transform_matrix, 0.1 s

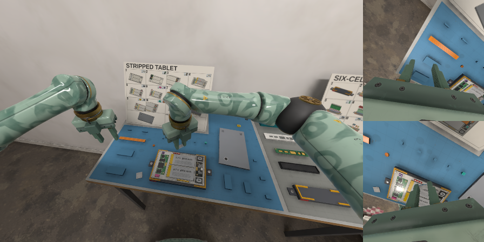R 453 4 893, 0 1 -100, 48 -88 -1, 21. L 472 284 909, 0 -1 -100, 21 -98 1, 44. Base. Head 0 45. Camera 184 0 1290, 71 0 -71, 0 -100 0
right matrix: 0.877 0.481 -0.002 0.453 0.481 -0.877 0.006 0.004 0.001 -0.006 -1.000 0.893; gripper: 0.021
left matrix: 0.978 0.209 -0.005 0.472 0.209 -0.978 -0.007 0.284 -0.006 0.006 -1.000 0.909; gripper: 0.044
base: 0.000 0.000 0.000
head: -0.002 0.785

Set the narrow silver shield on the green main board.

right matrix: 0.969 0.246 0.003 0.439 0.246 -0.969 0.005 0.031 0.004 -0.004 -1.000 0.891; gripper: 0.015
head: -0.004 0.785
